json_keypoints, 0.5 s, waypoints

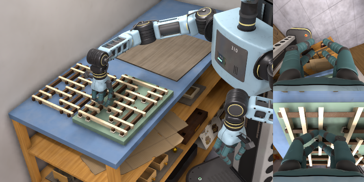R 577 -234 866, 0 1 -100, -86 -51 0, 0, tips 18 -6 131, 19 7 130, -19 6 130, -19 -7 130. L 342 331 944, 1 -1 -100, 100 5 1, 20, tips 19 18 131, 19 -18 131, -19 -18 131, -19 18 131. Base. Camera 956 1053 1911, -31 -74 -60, -90 42 -6
{"right": {"points": [576.6, -235.1, 986.0, 585.5, -229.4, 866.0, 568.2, -239.5, 865.9], "thumb": [18.4, -5.6, 130.8], "index": [18.6, 7.5, 130.5], "middle": [-18.6, 5.6, 130.4], "ring": [-18.6, -7.4, 130.5]}, "left": {"points": [341.3, 332.0, 1064.4, 362.1, 332.2, 944.6, 322.6, 330.0, 944.3], "thumb": [18.8, 18.0, 130.8], "index": [18.6, -17.7, 130.7], "middle": [-18.6, -18.0, 130.8], "ring": [-18.6, 17.7, 130.5]}, "base": [0.0, 0.0, 0.000]}

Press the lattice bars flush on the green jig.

{"right": {"points": [579.0, -237.6, 970.0, 588.2, -232.9, 850.0, 571.0, -243.0, 850.0], "thumb": [18.4, -3.2, 130.0], "index": [18.6, 4.1, 128.9], "middle": [-18.6, 2.2, 128.7], "ring": [-18.6, -4.6, 128.7]}, "left": {"points": [341.3, 332.0, 1064.5, 362.0, 332.0, 944.6, 322.5, 329.8, 944.4], "thumb": [18.9, 17.2, 130.7], "index": [18.6, -17.6, 130.6], "middle": [-18.6, -17.5, 130.8], "ring": [-18.6, 16.6, 130.4]}}
